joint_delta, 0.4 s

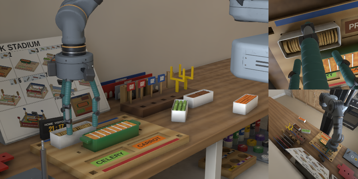R joints 8 -58 68 67 -14 52 6, 519 337 69, 1 0 -100, 50 -87 0, 85. Torso joints 911. Base. Camera -331 960 456, 68 -68 -27, -71 -71 0

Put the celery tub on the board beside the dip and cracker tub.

R618417419632513445529500
